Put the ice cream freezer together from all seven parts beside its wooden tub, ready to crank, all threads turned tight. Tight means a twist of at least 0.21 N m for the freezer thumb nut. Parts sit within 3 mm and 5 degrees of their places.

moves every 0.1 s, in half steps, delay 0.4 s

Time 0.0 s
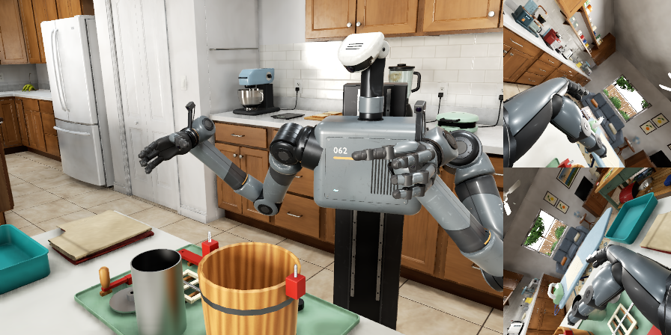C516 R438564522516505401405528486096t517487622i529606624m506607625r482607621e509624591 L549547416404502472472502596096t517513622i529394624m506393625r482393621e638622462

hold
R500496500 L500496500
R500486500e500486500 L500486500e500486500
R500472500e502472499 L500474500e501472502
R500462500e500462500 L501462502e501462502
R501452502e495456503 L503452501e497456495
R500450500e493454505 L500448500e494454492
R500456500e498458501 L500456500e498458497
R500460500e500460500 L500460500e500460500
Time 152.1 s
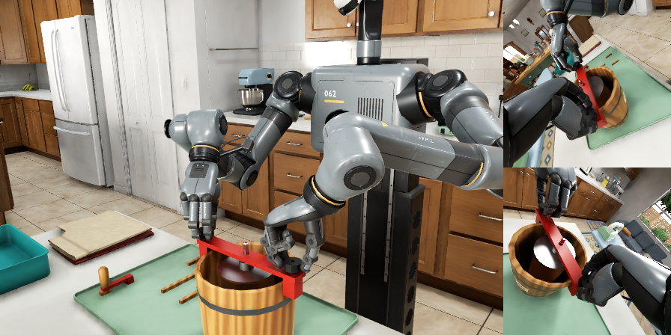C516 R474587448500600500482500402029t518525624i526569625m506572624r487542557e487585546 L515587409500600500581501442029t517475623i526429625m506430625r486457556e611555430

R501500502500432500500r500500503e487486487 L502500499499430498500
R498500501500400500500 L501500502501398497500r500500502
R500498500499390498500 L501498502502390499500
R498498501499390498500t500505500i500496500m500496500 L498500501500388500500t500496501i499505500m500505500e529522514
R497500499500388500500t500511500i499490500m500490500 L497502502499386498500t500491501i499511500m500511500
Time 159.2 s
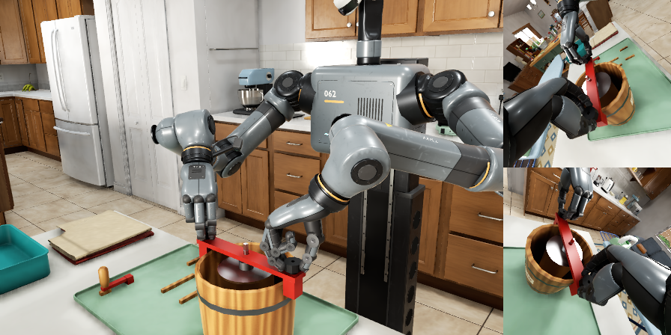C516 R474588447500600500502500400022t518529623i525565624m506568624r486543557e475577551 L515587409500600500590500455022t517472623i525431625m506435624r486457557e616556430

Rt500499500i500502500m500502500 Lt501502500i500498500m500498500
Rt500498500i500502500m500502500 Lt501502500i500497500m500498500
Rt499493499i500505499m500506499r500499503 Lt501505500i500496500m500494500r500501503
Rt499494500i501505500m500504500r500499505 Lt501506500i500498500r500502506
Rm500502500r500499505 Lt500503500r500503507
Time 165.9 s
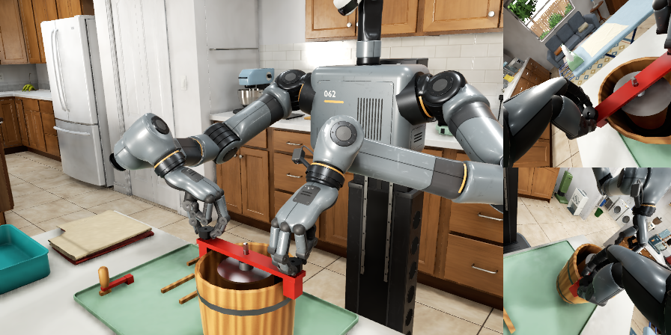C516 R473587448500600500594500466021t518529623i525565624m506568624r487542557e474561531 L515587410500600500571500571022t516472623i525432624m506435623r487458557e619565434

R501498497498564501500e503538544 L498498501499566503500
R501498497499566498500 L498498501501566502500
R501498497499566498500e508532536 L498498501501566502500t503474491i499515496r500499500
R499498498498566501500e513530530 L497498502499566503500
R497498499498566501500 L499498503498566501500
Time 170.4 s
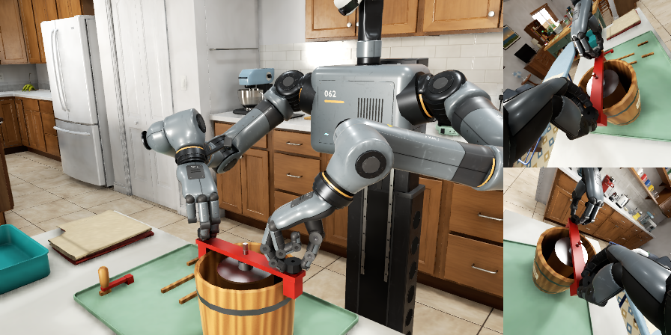C516 R474587447500600500521500402021t518528623i525563624m506567624r486542557e473574551 L515587409500600501597500475022t517472623i525432625m506435624r487458557e620556430

Rt501517495i500494498m500488496 Lt501481494i499513496m500508496
Rt501520493i499492497m500486495 Lt501479493i499515496m500510496
R499498503500500500500t501523492i499490497m500485494 Lt501476491i499516495m500511495
Lt501476492
hold
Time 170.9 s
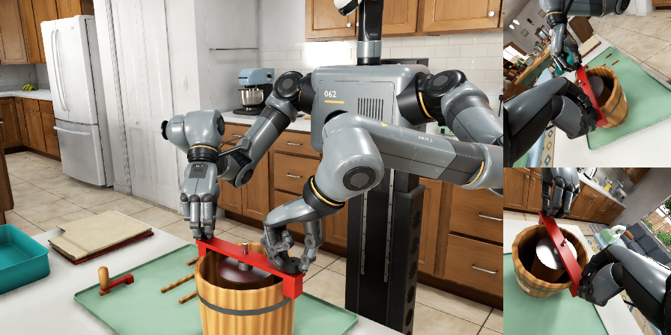C516 R474587447501600499487499401021t518528623i525564624m506568624r486543556e484584548 L515587409500600501581501442023t517472623i526431625m506434624r486457556e611554429

Ri499491497
Rt501519494i499492498m500487496
R498500504t500508498i500497499m500494498
R497500507503500501500t500499500i500501500m500501500e507504495
Rt500499500i500501500
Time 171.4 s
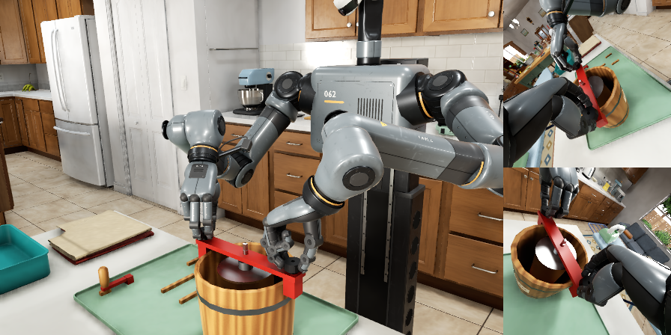C516 R474587447501600499486499401021t519529623i525564624m506568624r486543556e484584548 L515587409500600500581500442022t516472623i525432624m506434623r486457556e612554429

R498500504501496502500t500498500i500501500m500501500
R498502504501460502500t500498500i500501500m500501500
R498502504501416502500t500495500i500503500m500503500r500500501
R499502503500392500500t499494500i500505500m500504500r500499505e476462468
R499500503500388500500t498501501i500502501m500500499r501497511
R502498499500388500500t498504501i500501501m500499500 L501498502
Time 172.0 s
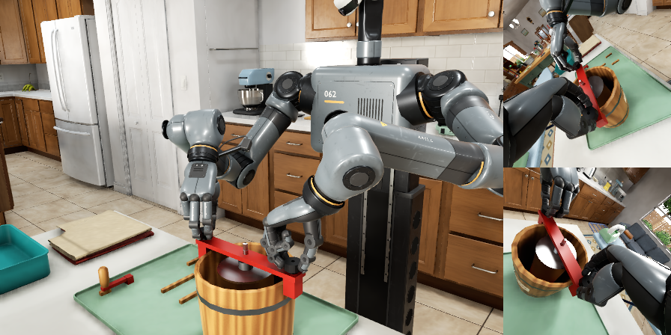C516 R474587447500600499486499401026t519527623i525567624m506571625r486543556e485585547 L515587409500600500581500442022t516471623i525432624m506434624r486457556e612554429

R502498499500388500500t499505500i500501500m500500501
R502498499499386498500t499506500m500501501
R502498499499390498500t500506498i500495499m500498499r500500499e495402426
R502498499500428500500t500516495i499490498m500492497r500500497
Rt501527491i499486497m500488496
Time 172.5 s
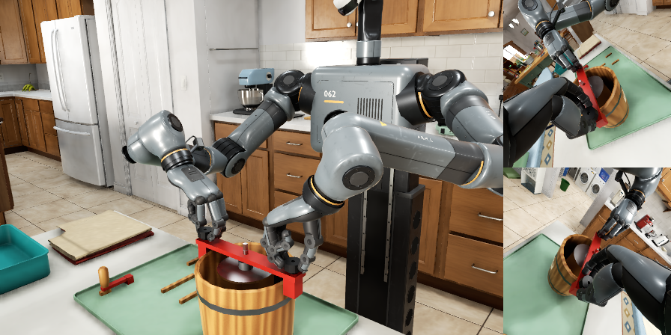C516 R473588448499600500580501439031t517525624i526571625m506573624r487540566e478573537 L515587409500600500581500442022t516472623i525432624m506434623r486457556e612554429

R504498499498516501500t501529490i499488497m500489497r500500497
R506498498498546501500t501528490m500491497r500500497
R508498497500562500500r500500497
R507498495500566500500r500500497
R505496497498566501500r500500497
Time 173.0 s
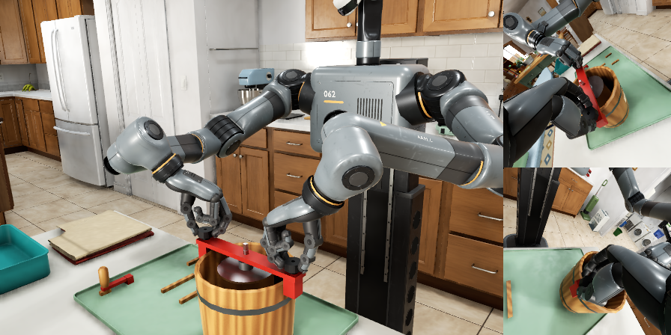C516 R473588448500600501600500497022t519528623i525564623m506568623r487540564e477555523 L515587409500600500581500442022t516472623i525432624m506435623r486457556e612554429

R505496497498566501500e504548545
R503498498500566500500m500490496r500501498
R502496499500566500500
R502496499498566501500
R502496499498564501500t503526490i499490497r500501499
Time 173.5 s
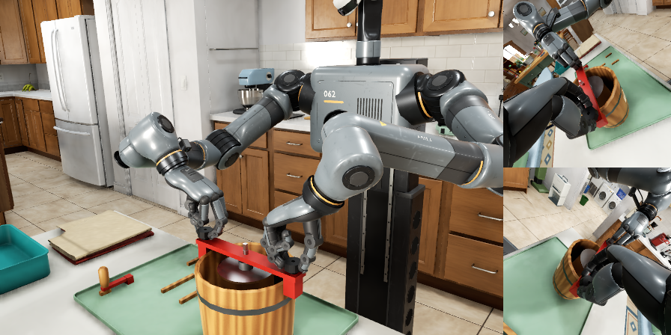C516 R473588448500600500586500449021t518529623i525564624m506568623r487540560e475566535 L515587409500600500581500442022t516472623i525432624m506435623r486457556e612554429

R499496498500564500500
R499496498500562500500t502522492i499492497m500490497r500501499e509520520
R498496501499560503500t501509498i500496499m500496499
R498496501499554503500t500499500i500500499m500501500r500499501e516518506
R498498501500526500500i500501500e538530484
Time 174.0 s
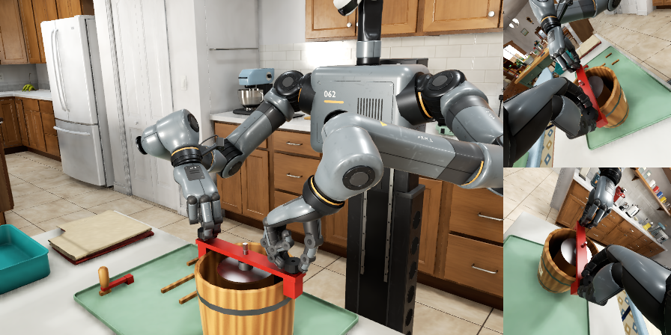C516 R474588448500600500541500409021t518530623i525564624m506569623r487541558e476576546 L515587409500600500582500442022t516472623i525432624m506435623r486457556e612554429

R498498504502464499500t500498500i500501500m500501500e525512473
R498500504501410502500t500498500i500501500m500502500
R498500501500390500500t499495500i500503500m500504500
R499500503500388500500t499508499i500499500m500497500r500499508e480448443
R501500502500388500500t500519495i499493499m500491498r500499506
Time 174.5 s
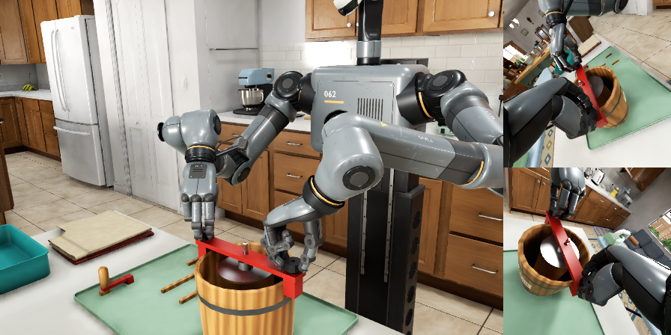C516 R474587447500600499495499400025t518528623i525566624m506571624r487541558e481582548 L515587409500600500582500442022t516472623i525432624m506435623r486457556e612554429

R504500499500388500500t502529490i499487497m500486496r500501501
R503498498499388498500t502527490i499489497r500500497e485400428
R504498495499406498500t501527490m500489496r500500497
R505498494498452501500m500490497r500500497e501448466
R508496494498496501500e493486500 L501498502
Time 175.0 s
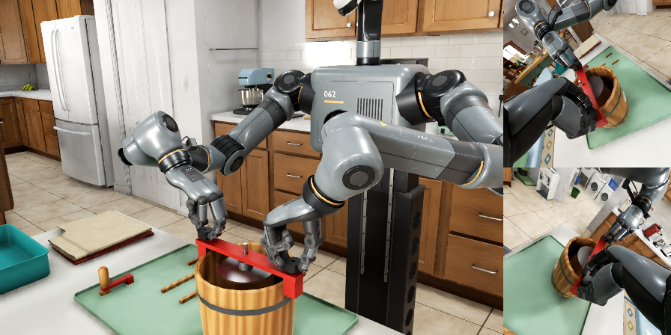C516 R473588448499600501586501449022t518529623i525565624m506570624r487540564e477571536 L515587409500600500581500442022t516472623i525432624m506435623r486457556e612554429

R507498495500532500500r500501498
R507498495500554500500r500501498
R507498495498564501500
R507498495498566501500
R504498495500566500500
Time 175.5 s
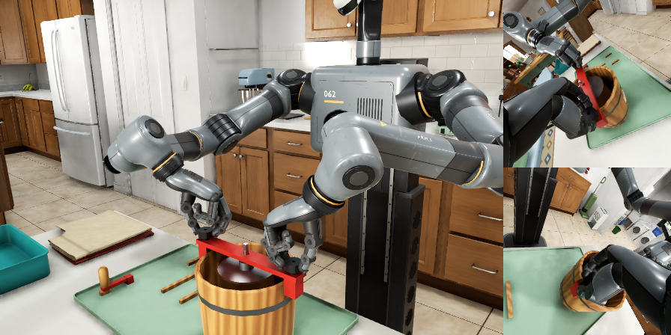C516 R473587448500600500600500493020t519530623i525563623m506569624r487541559e475554525 L515587409500600500581500442022t516472623i525432624m506435623r486457556e612554429

R502498496500566500500
R501498497498566501500e500536546
R501498497497566499500
R501498497497566499500t501525490m500487495r500501499e508530536
R498498497500566500500
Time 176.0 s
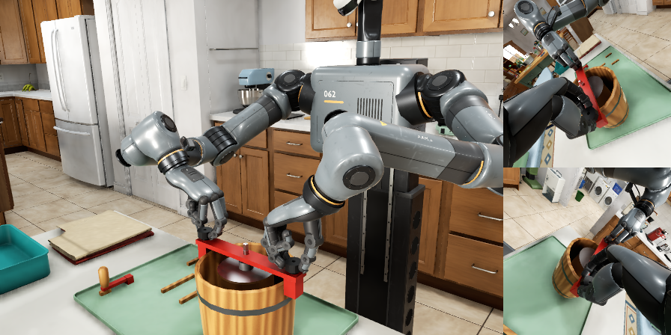C516 R473588448500600501583501444020t518530623i525563623m506570624r487542557e472564538 L515587409500600500582500442022t516472623i525432624m506435623r486457556e612554429

R498496497500566500500e507520524
R496496498498564501500
R496496498498560501500e514522510
R496498498499554503500t505524491m500485495e561558480
R494498502501538502500e569558470
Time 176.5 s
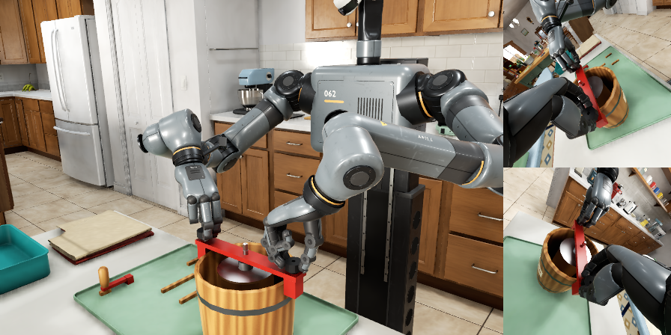C516 R474588448500600501531501405020t515531623i525563623m506571624r486543556e473573549 L515587410500600500582500442022t516472623i525432624m506435623r486457556e612554429

hold
Rt508523491i500494498m500482494
R493498505498504501500
hold
R498500501500500500500
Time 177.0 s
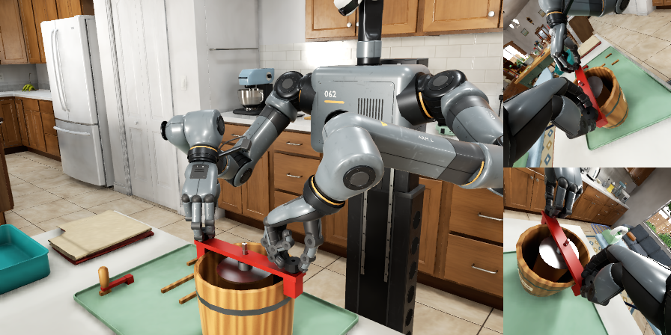C516 R475588447501600500489500401019t513532622i525562623m506573624r486543556e483583548 L515587410500600500581500442022t516471623i526431624m506434623r486457556e612554429

hold
hold
hold
R500500500500500500500
Rt507522492
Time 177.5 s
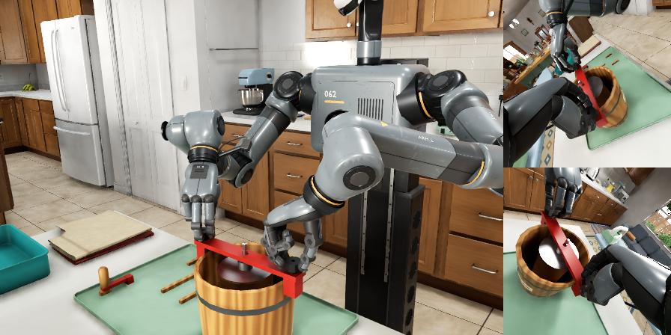C516 R475588447501600500489500401019t515533622i525562623m506573624r486543556e484584547 L515587410500600500581500442022t516471623i526431624m506434623r486457556e612554429

hold
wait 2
R497500502500504500500t504513496i500497499m500490497
R495498503501506502500t500501500i500499500m500499500
R492498503501506502500t499499500i500501500m500501500
R492498503t499498500i500501500m500501500 L500500500
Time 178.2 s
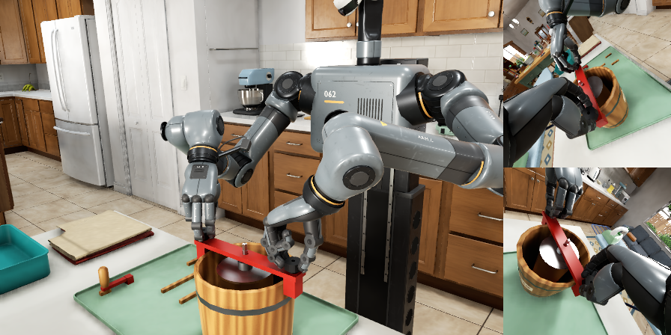C516 R475588447501600500490500400018t516533622i525562623m506573624r486543556e483584547 L515587410500600500581500442022t516471623i526431624m506434623r486457556e612554429

Rt500498500i500502500m500501500
Rt500497500i500502500m500502500
Rt500492500i501506500m500504499r500499503
Rt501492501i501508501m500503500r500498506
Rt501493501i501509501m500501500r500497507
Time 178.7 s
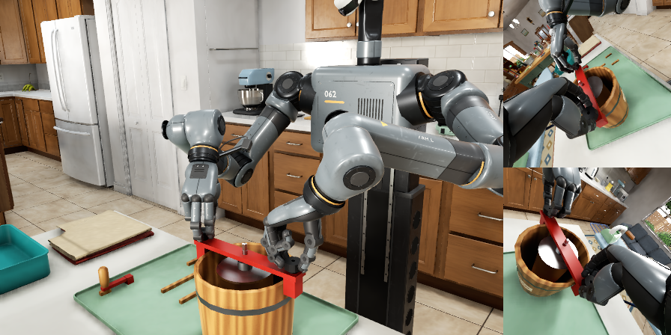C516 R475587447500600500488500401023t516531623i525564623m506576625r486543556e483584547 L515587410500600500581500442022t516471623i526431624m506434623r486457556e612554429

Ri501507501m500498500r500499506
Ri500502500m500496500r500500504
R498500497i500499500m500495500r500500503
R495500493500486500500i500498500
R495498493500454500500i500498500
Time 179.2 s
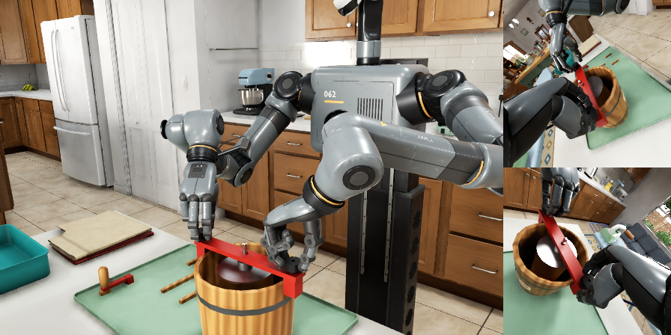C516 R474587448500600500487500401037t517522623i526573624m506579625r487540562e483583547 L515587410500600500581500442022t516471623i526431624m506434623r486457556e612554429

R497500495500428500500t500505500i500496500m500496500 L499500503
R498500497500414500500i500495500m500495500
R499500498497424499500i500495500m500495500
R498498501497460499500t500499500i500495500m500495500
Ri500495500m500495500
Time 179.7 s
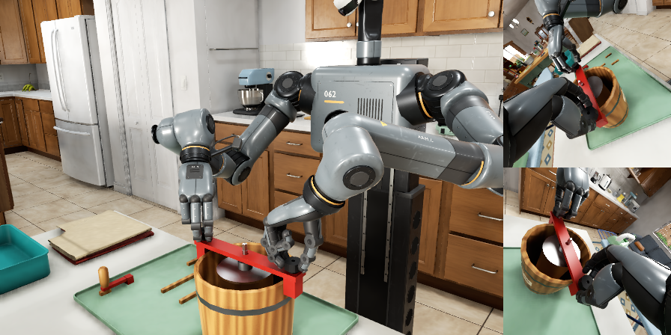C516 R473587447500600501503501400037t517521624i526574625m506574625r487540566e482582546 L515587410500600500581500442022t516471623i526431624m506434623r486457556e612554429

R500500500i500495500m500495500
Ri500495500m500500499
Rt500510498i500497499m500496498
Rt501522494i499493497m500492496r500500497
Rt502524493i499491496m500490496
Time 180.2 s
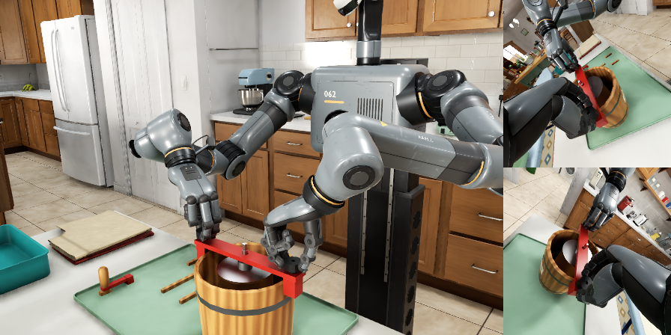C516 R473587446500600500551500414027t517522624i525566625m506566625r487540566e478576541 L515587410500600500582500442022t516471623i525431624m506434623r486457556e612554429

Rt501520495i499492498m500491497r500500497
Ri499491498r500500497
Rr500500497
Rr500500497 L499500503500508500500
L499500503500522500500
R500500500500508500500r500501497 L499500503500532500500
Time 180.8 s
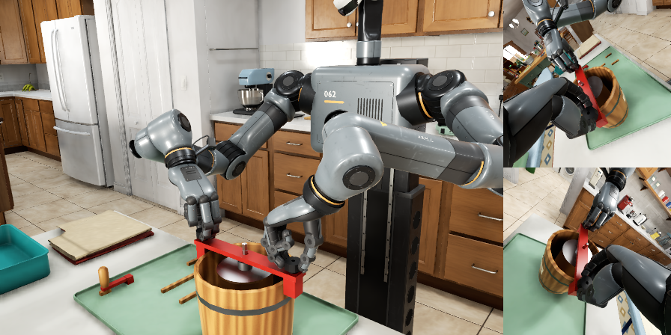C516 R473587446500600500551500414023t517525623i525564624m506565624r487540563e478576541 L515587410500600500582500442022t516471623i525431624m506434623r486457556e612554429

R500500500500522500500e509514506 L499500503500536500500
R500500500500532500500t502522494i499491497m500490497 L499500503500532500500
R500500500500536500500t503524493i499490497m500488496r500501499
R498500501500530500500t505527491i499489496m500487494
R498500501500516500500t507528491m500485494r500501499
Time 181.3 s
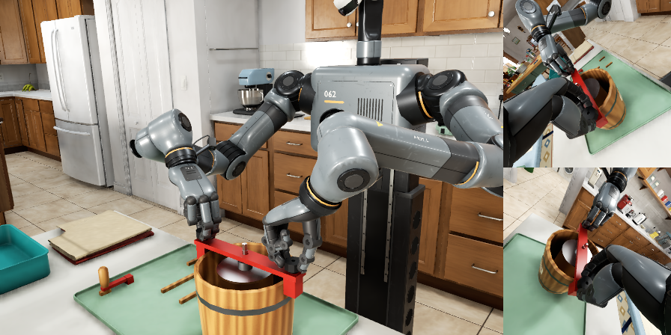C516 R473587446500600500549500413023t517525623i525564624m506565624r487540559e479576542 L515587410500600500573500431022t516471623i525432624m506434623r486457556e608553429

Rr500501499
Rt509528491
hold
R497498499500504500500 L501500502500508500500
R497500499500512500500t510529490 L501500502500520500500
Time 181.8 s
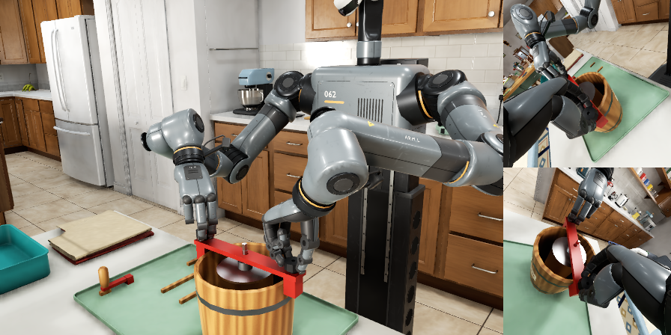C516 R473587446500600500526500403023t513525623i525562624m506566624r487542557e480580544 L515587410500600500563500422022t516471623i525432624m506434623r486457556e604552429

R498500501500516500500 L501500502500528500500
R498498501500518500500 L501500502500532500500
R498500501500516500500 L501500502500526500500t500477491m500510496
R498500501 L502500503500514500500
hold
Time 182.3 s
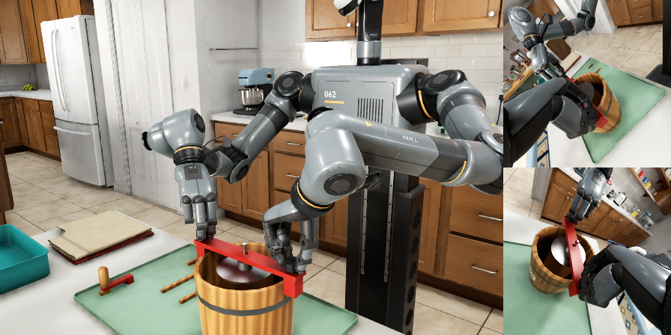C516 R473587446500600500524500403023t514525623i525562624m506565624r486543556e481580545 L515587410500600500560500420022t516471623i525432624m506434623r486457556e602552429

Rt510528490i499489496
hold
R498498501500506500500 L503500501500504500500
R498498501500512500500 L503500501500510500500
R500500500501516502500 L503500501500514500500
